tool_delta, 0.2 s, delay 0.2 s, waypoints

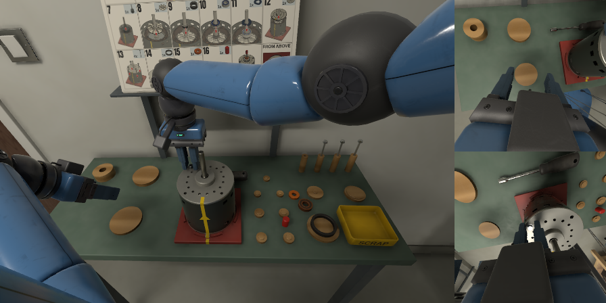R -114 371 408, 0 100 0, 100 0 -9, 18. L -321 378 333, 20 82 54, 94 0 -34, 66. Base. Camera 1314, -3 64 77, 100 5 0

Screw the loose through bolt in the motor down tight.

R500499499500500393500 L500500500 B500500500
